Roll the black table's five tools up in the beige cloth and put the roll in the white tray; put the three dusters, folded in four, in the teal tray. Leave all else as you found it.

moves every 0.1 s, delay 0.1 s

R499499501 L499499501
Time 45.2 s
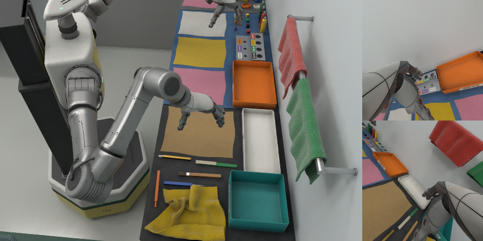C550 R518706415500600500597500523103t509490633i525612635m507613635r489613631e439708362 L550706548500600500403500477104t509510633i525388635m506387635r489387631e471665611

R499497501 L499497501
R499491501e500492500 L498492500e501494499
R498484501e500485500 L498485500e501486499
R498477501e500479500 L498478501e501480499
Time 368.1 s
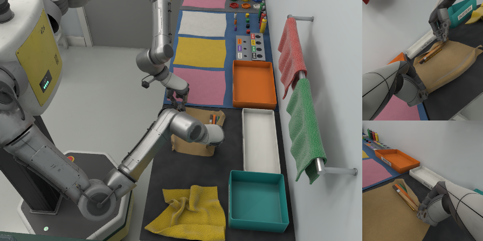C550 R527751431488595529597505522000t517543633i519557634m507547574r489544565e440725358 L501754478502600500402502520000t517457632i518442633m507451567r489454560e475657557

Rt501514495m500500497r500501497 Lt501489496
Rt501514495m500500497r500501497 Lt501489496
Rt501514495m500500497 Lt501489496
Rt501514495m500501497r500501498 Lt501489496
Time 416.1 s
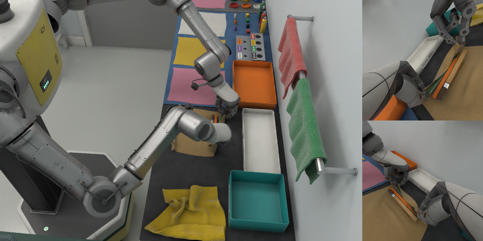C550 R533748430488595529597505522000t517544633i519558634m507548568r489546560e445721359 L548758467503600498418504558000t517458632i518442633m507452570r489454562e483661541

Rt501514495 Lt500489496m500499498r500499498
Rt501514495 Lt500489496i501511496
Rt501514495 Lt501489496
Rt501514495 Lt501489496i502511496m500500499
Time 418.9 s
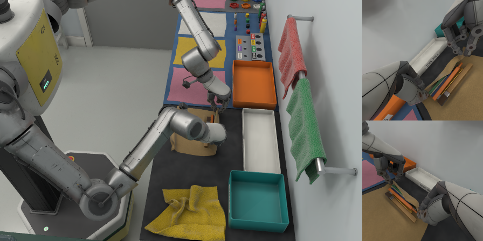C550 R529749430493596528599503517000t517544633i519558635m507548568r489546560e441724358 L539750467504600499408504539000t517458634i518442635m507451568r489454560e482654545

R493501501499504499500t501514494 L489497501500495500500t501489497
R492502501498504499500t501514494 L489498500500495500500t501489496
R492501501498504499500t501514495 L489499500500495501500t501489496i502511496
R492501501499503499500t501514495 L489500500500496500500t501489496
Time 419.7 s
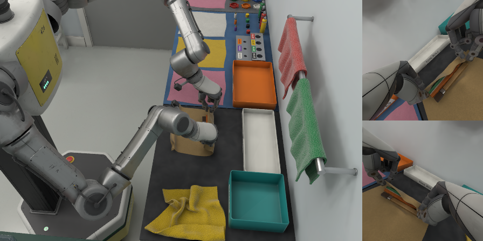C550 R524750431498597524600500507000t517544633i519558635m507548568r489546560e436729360 L531750468503600499404504527000t517458634i518442635m507451568r489454560e481655547

R498500500500501500500t501514495 Lt501487495
R499500500t501514495 L498499500t501486495
Rt501514494 Lt501486495i502514494
Rt501514494 Lt501486495
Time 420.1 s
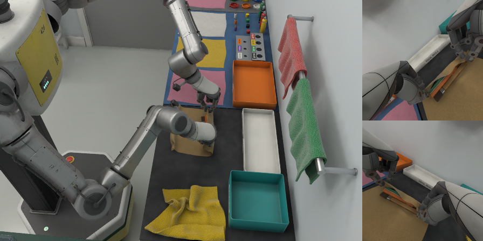C550 R523751431499597524600500505000t517544633i519558635m507548568r489546560e435729361 L530750468503600499404504526000t517457634i519442635m507451568r489454560e480656548

Rt501514494 Lt501486495
Rt501514495 Lt501485495i502515494
Rt501514495 Lt501485495
Rt501514495 Lt501485495i502516494
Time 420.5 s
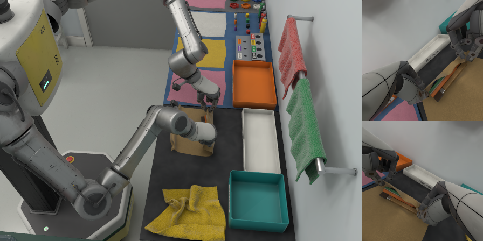C550 R523751431499597524600500505000t517543633i519558634m507548568r489546560e435729361 L530750468503600499404504526000t517457634i519442635m507451568r489454560e480656548

Rt501514495 Lt501485494
Rt501514495 Lt501484494i502517493
Rt501514495 Lt502483494
Rt501514495 Lt502483494
Rt501514495 Lt502483494
Rt501514494 Lt502483493i503517493
Rt501514494 Lt502483493
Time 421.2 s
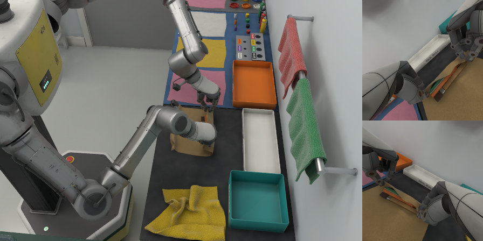C550 R523751431499597524600500505000t517544633i519558635m507548568r489546560e435729361 L530750468503600499404504526000t517457634i518442635m507451568r489454560e480656548

Rt501514494 Lt502483493
Rt501514495 Lt502483494
Rt501514495 Lt502483494
Rt501514495 Lt502483494
Rt501514495 Lt502483494
Rt501514495 Lt502483494
Rt501514495 Lt502483494
Rt501514495 Lt502483493
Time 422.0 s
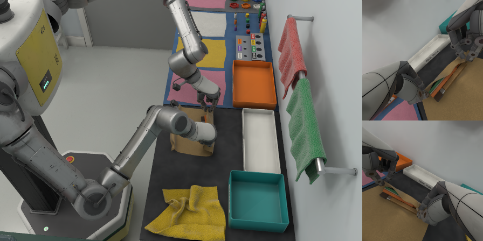C550 R523751431499597524600500505000t517544633i519558635m507548568r489546560e435729361 L530750468503600499404504526000t517458634i518442635m507451568r489454560e480656548

Rt501514495 Lt502483493
Rt501514494 Lt502483493
Rt501514494 Lt502483494
Rt501514494 Lt502483494
Rt501514495 Lt502483494
Rt501514495 Lt502483494
Rt501514495 Lt502483494
Rt501514495 Lt502483494
Rt501514495 Lt502483493
Rt501514495 Lt502483493
Rt501514495 Lt502483493
Rt501514495 Lt502483494
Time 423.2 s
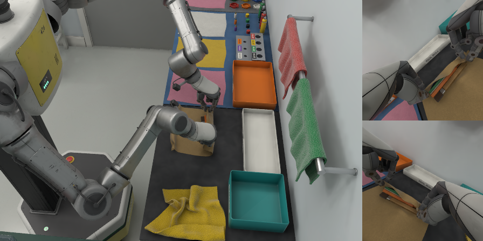C550 R523751431499597524600500505000t517544633i519558635m507548568r489546560e435729361 L530750468503600499404504526000t517458634i518442635m507451568r489454560e480656548

Rt501514495 Lt502483494
Rt501514494 Lt502483494
Rt501514494 Lt502483494
Rt501514494 Lt502483494
Rt501514495 Lt502483494
Rt501514495 Lt502483493
Rt501514495 Lt502483493
Rt501514495 Lt502483494
Rt501514495 Lt502483494
Rt501514495 Lt502483494
Rt501514495 Lt502483494
Rt501514495 Lt502483494
Rt501514494 Lt502483494
Rt501514494 Lt502483493
Rt501514494 Lt502483493
Rt501514495 Lt502483493
Rt501514495 Lt502483494
R498499500t501514495 Lt502483494
R497500500t501514495 L498500500t502483494
R496501500t501514495 L495500500t502483494
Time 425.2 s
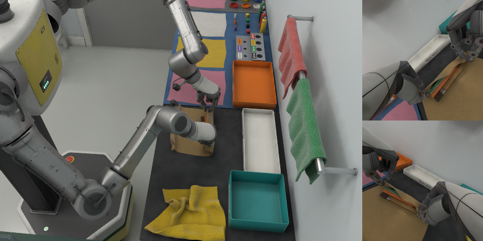C550 R523751431499597524600500505000t517544633i519558634m507548568r489546560e435729361 L530750468503600499404504526000t517458634i518442635m507451568r489454560e480656548

R495501500t501514495 L493501500t502483494
R493501500t501514495 L492501500t502483494
R492502500t501514495 L492501501t502483494
R493503500t501514494 L492501501t502483493
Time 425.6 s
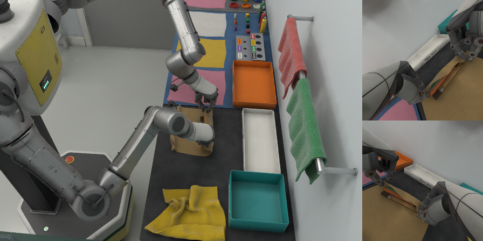C550 R521752431499597524600500505000t517544633i519558635m507548568r489546560e433731361 L527751468504600499404504526000t517458634i518442635m507451568r489454560e480657549

R494503500t501514494 L492501501t502483493
R494503500t501514494 L493501500t502483493
R494503500t501514495 L494501500t502483494
R495501500t501514495 L495501500t502483494
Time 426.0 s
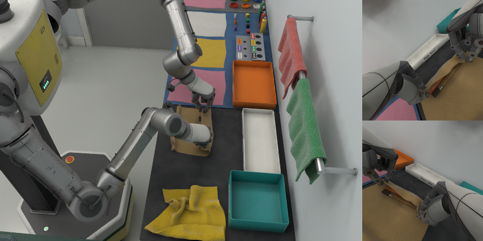C550 R519753431499597524600500505000t517543633i519558634m507548568r489546560e431732360 L525751469504600499404504526000t517458634i518442635m507451568r489454560e479657549

R497500500t501514495 Lt502483494
Rt501514495 Lt502483494
Rt501514495 Lt502483494
Rt501514495 Lt502483494
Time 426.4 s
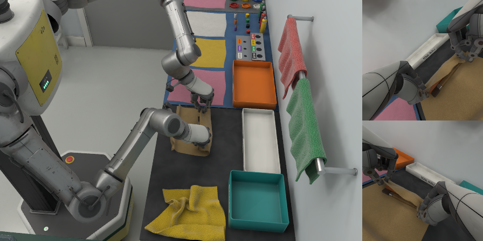C550 R518754431499597524600500505000t517544633i519558635m507548568r489546560e431732360 L524752469503600499404504526000t517458634i518442635m507451568r489454560e479657549

Rt501514495 Lt502483494
Rt501514495 Lt502483493
Rt501514494 Lt502483493
Rt501514494 Lt502483494
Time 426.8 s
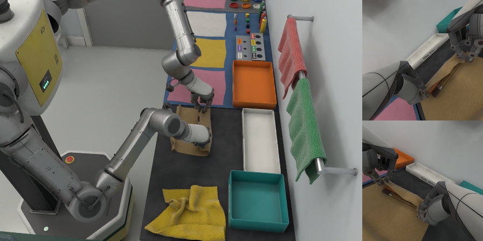C550 R518754431499597524600500505000t517544633i519558635m507548568r489546560e431732360 L524752469503600499404504526000t517458634i518442635m507451568r489454560e479657549

Rt501514494 Lt502483494
R499499500t501514495 Lt502483494
Rt501514495 Lt502483494
Rt501514495 Lt502483494
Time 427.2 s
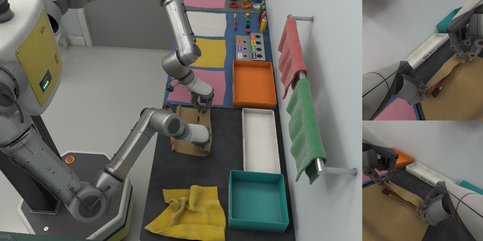C550 R518754431499597524600500505000t517543633i519558634m507548568r489546560e431732360 L524752469503600499404504526000t517458634i518442635m507451568r489454560e479657549

Rt501514495 Lt502483494
Rt501514495 Lt502483493
Rt501514495 Lt502483493
Rt501514495 Lt502483493
Rt501514495 Lt502483494
Rt501514494 Lt502483494
Rt501514494 Lt502483494
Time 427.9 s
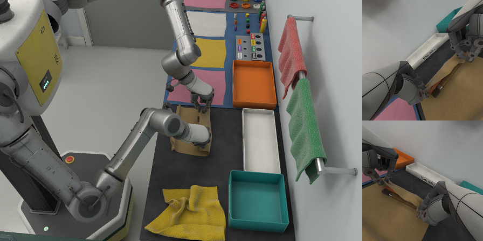C550 R518754431499597524600500505000t517543633i519558634m507548568r489546560e431732360 L524752469503600499404504526000t517458634i518442635m507451568r489454560e479657549

Rt501514494 Lt502483494
Rt501514495 Lt502483494
Rt501514495 Lt502483494
Rt501514495 Lt502483494
Rt501514495 Lt502483494
Rt501514495 Lt502483493
Rt501514495 Lt502483493
Rt501514495 Lt502483494
Rt501514495 Lt502483494
Rt501514495 Lt502483494
Rt501514494 Lt502483494
Rt501514494 Lt502483494
Rt501514494 Lt502483494
Rt501514495 Lt502483493
Rt501514495 Lt502483493
Rt501514495 Lt502483494
Rt501514495 Lt502483494
Rt501514495 Lt502483494
Rt501514495 Lt502483494
Rt501514495 Lt502483494
Rt501514495 Lt502483494
Rt501514494 Lt502483493
Rt501514494 Lt502483493
Rt501514494 Lt502483494
Rt501514495 Lt502483494
Rt501514495 Lt502483494
Rt501514495 Lt502483494
Rt501514495 Lt502483494
Rt501514495 Lt502483494
Rt501514495 Lt502483493
Rt501514495 Lt502483493
Rt501514495 Lt502483494
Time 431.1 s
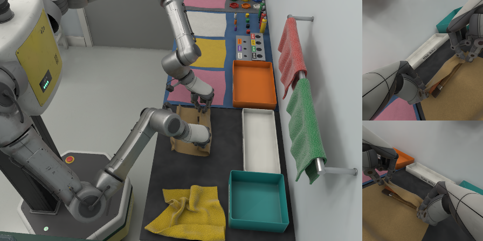C550 R518754431499597524600500505000t517544633i519558634m507548568r489546560e431732360 L524752469503600499404504526000t517458634i518442635m507451568r489454560e479657549

Rt501514494 Lt502483494
Rt501514494 Lt502483494
Rt501514494 Lt501489496i502511496m500500502r500501502
Rt501514495 Lt500499499i500500499m500501505r500501506
Rt501514495 Lt499506500i499493500m500503509r500503510
Rt501514495 Lt499507500i499492500m500501509
Rt501514495 Lt499508501i499492501r500501505
Rt501514495 Lt499503500i499497500m500500502r500500502
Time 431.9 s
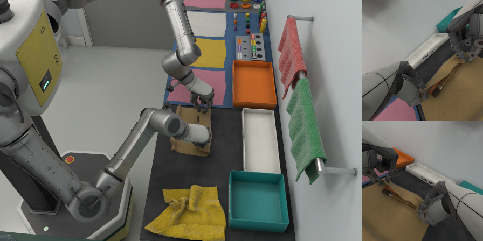C550 R518754431499597524600500505000t517544633i519558634m507548568r489546560e431732360 L524752469503600499404504526002t516463634i517436635m507453578r489457570e479657549

Rt501514495 Lm500500502
Rt501514495
Rt501514495 L498498499
Rt501514494
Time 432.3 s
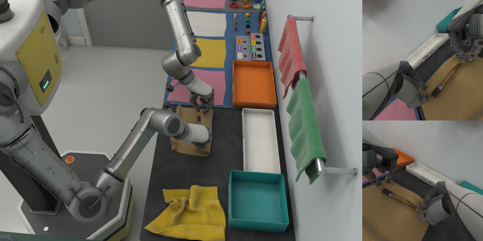C550 R518754431499597524600500505000t517544633i519558635m507548568r489546560e431732360 L524752469503600499404504526005t516465634i517434635m507453580r489457571e479657549

Rt501514494 L499498500
Rt501514494 L499497500t500503500i500497500
R498499499t501514495 L499496500t499506500i500494500
Rt501514495 L499496500t499506500i500493500
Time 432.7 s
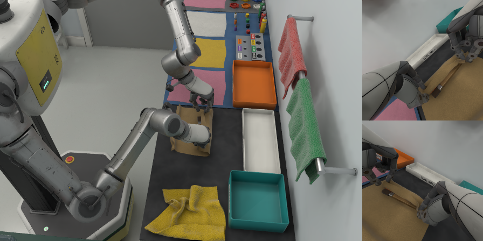C550 R518754431499597524600500505000t517543633i519558634m507548568r489546560e431732360 L524751469503600499404504526007t516466634i517433635m507453580r489457571e479657550

R497499498t501514495 L499495501
R497499498t501514495 L499494501i500498500
R497500498t501514495 L500492500t499504500i499496500
R496500498t501514495 L500490500t499505500
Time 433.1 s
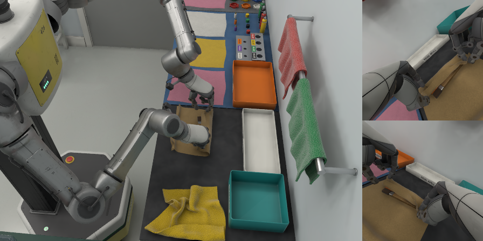C550 R517753431499597524600500505000t517544633i519558635m507548568r489546560e430732360 L524749469503600499404504526015t515471634i517427635m507453580r489457571e479655550

R496500498t501514495 L500490501
R497500498t501514495 L500491501t500502500
R497499499t501514494 L500493500
R498499499t501514494
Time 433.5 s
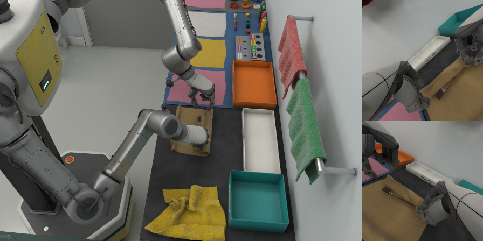C550 R516754430499597524600500505000t517544633i519558635m507548568r489546560e429733359 L525745469504600499404504526021t514475634i516424635m507453580r489457571e479653551

Rt501514494 L499498500
Rt501514495
Rt501514495
Rt501514495
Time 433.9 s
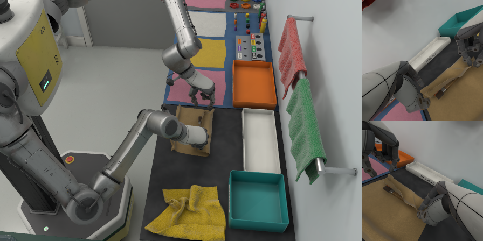C550 R516754430499597524600500505000t517543633i519558634m507548568r489546560e429733359 L525745469503600499404504526021t514475634i516424635m507453580r489457571e479653551

Rt501514495
Rt501514495
Rt501514495
Rt501514495
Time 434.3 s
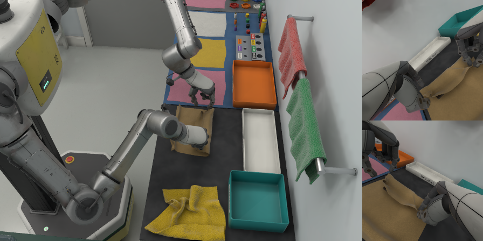C550 R516754430499597524600500505000t517544633i519558635m507548568r489546560e429733359 L525745469503600499404504526021t514475634i516424635m507453580r489457571e479653551

Rt501514495
Rt501514494
Rt501514494
Rt501514494
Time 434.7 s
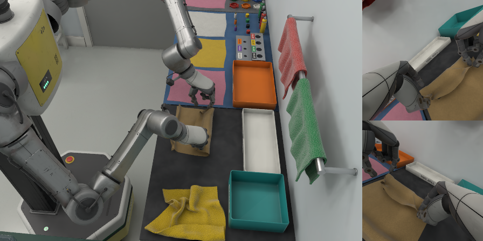C550 R516754430499597524600500505000t517544633i519558635m507548568r489546560e429733359 L525745469503600499404504526021t514475634i516424635m507453580r489457571e479653551

Rt501514495
Rt501514495
Rt501514495
Rt501514495
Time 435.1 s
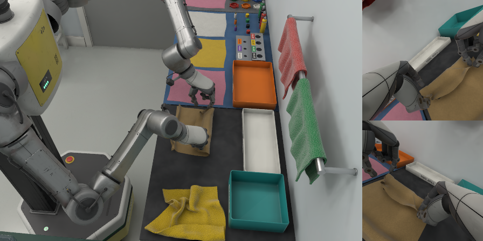C550 R516754430499597524600500505000t517544633i519558635m507548568r489546560e429733359 L525745469503600499404504526021t514475634i516424635m507453580r489457571e479653551

Rt501514495
Rt501514495
Rt501514495
Rt501514495
Rt501514494
Rt501514494
Rt501514494
Rt501514495
Rt501514495
Rt501514495
Rt501514495
Rt501514495
Rt501514495
Rt501514495
Rt501514494
Rt501514494
Rt501514494
Rt501514495
Rt501514495
Rt501514495
Rt501514495
Rt501514495
